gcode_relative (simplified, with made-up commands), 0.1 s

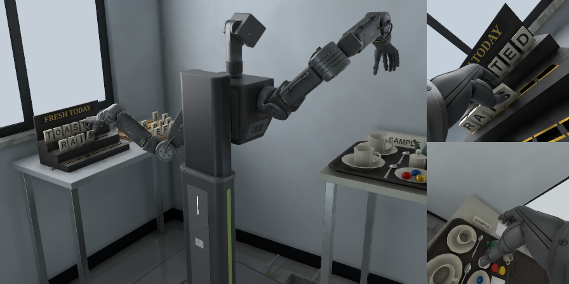R 360 -439 420, 0 0 -100, 100 0 0, 81, tips 13 -10 103, 18 89 104, 3 90 105, -11 90 102, -24 88 86. L -208 679 92, -17 41 -89, 14 -89 -44, 5, tips 11 -29 104, 20 -47 105, 5 -48 105, -8 -36 47, -18 -35 43. Base. Camera -1222 -1163 713, 67 67 -32, 70 -71 -3

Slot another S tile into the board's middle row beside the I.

T1 G91 G1 X0.0 Y-0.4 Z-0.1
T2 G91 G1 X-1.1 Y0.9 Z-1.1 A0.1 B-0.9 C-0.2 S0.0
